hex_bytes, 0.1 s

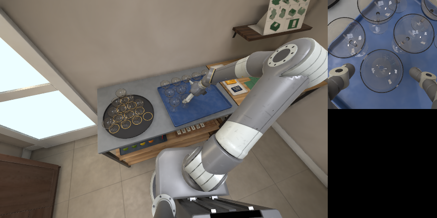R 188 721 595, -36 91 22, 51 0 86, 100, tips 0 -62 176, 30 122 160, 0 61 178, -30 125 157. Camera 858, 0 84 55, 100 0 0

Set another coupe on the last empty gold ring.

7DB7FF84D8008008006948008358008008008008007DB80080080A7F1
